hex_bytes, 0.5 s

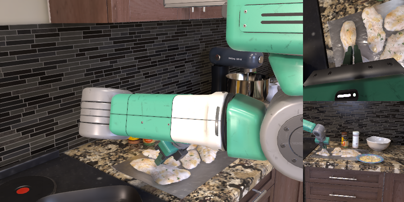R 18 461 951, -45 76 46, 71 0 70, 6. Base. Camera 502, -1 26 97, 100 2 0

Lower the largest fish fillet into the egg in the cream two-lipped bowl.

7CF80D83D8008008007D2800800800
